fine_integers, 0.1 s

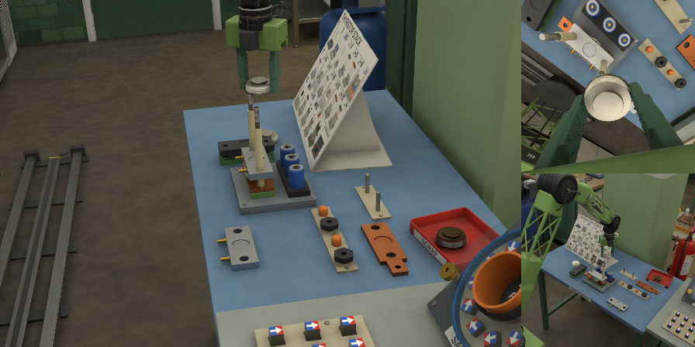R 777 -40 268, 0 0 -100, 83 -56 0, 55. Base. Camera 592 -1401 793, 11 88 -46, 99 -16 -5
77730,-3979,26826,-27718,-14751,-7,5468,0,0,0

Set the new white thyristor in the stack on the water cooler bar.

77260,456,26826,-27972,-14265,-8,4528,3,-2,-1
